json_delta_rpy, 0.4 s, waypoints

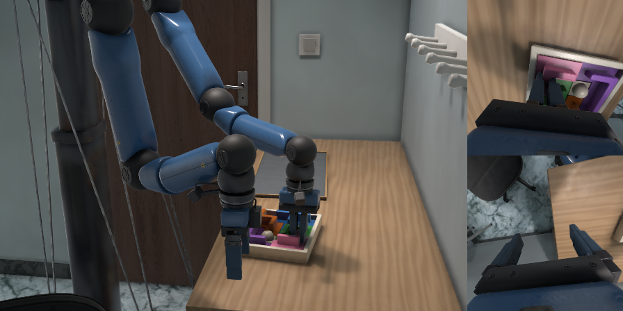R 399 -446 135, 0 0 -100, 0 100 0, 94. L 504 -145 45, -2 -6 -100, -99 14 1, 12. Base. Camera 560 -1437 682, -16 94 -31, 99 16 -2

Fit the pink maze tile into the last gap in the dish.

{"right": {"position": {"x": -0.4, "y": 0.0, "z": -0.8}}, "left": {"position": {"x": 0.0, "y": 0.0, "z": -10.0}, "rotation": {"roll": 0.6, "pitch": -0.3, "yaw": 0.0}, "grip": 0.00}, "base": {"forward": 0.4, "left": 0.2, "turn_left": 0.0}}
